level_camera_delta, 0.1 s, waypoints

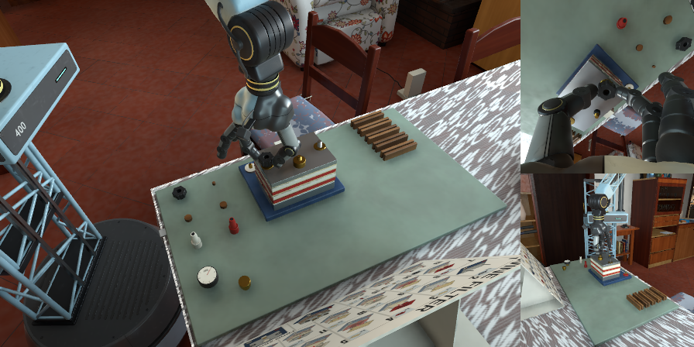R -37 545 567, -5 100 2, -89 -5 45, 29, tips 0 -28 176, 30 95 177, 0 24 178, -30 97 176. Base. Camera 709, -7 73 68, 100 9 0

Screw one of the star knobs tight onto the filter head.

R500500500500432500517t500492500i500518490m500509500r500517490 B500500500
